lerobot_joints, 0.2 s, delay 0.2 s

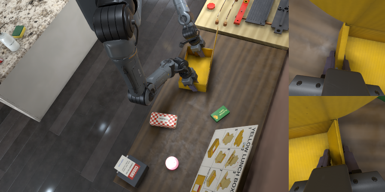R joints 2 15 -70 75 34 -57 54, 309 -83 829, 39 -15 -91, -26 -97 4, 36. L joints 27 32 -91 78 -4 -40 80, 370 150 823, 39 -9 -92, -25 -97 -1, 13. Torso joints 695. Base. Camera 230 -734 2015, -17 45 -88, 98 3 -17
{"right_j1.pos": 2.1, "right_j2.pos": 14.9, "right_j3.pos": -69.5, "right_j4.pos": 75.1, "right_j5.pos": 34.3, "right_j6.pos": -57.3, "right_j7.pos": 54.5, "right_grip.pos": 38, "left_j1.pos": 26.9, "left_j2.pos": 32.4, "left_j3.pos": -91.5, "left_j4.pos": 77.6, "left_j5.pos": -3.9, "left_j6.pos": -39.9, "left_j7.pos": 80.5, "left_grip.pos": 14, "t1.pos": 694.6, "forward.pos": 0.0, "left.pos": 0.0, "turn_left.pos": 0.0}

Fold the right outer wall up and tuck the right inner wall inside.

{"right_j1.pos": 2.2, "right_j2.pos": 13.8, "right_j3.pos": -69.2, "right_j4.pos": 71.4, "right_j5.pos": 34.0, "right_j6.pos": -56.0, "right_j7.pos": 55.1, "right_grip.pos": 38, "left_j1.pos": 26.6, "left_j2.pos": 31.7, "left_j3.pos": -92.3, "left_j4.pos": 76.6, "left_j5.pos": -2.1, "left_j6.pos": -40.0, "left_j7.pos": 79.9, "left_grip.pos": 10, "t1.pos": 693.4, "forward.pos": 0.1, "left.pos": -0.1, "turn_left.pos": 0.0}
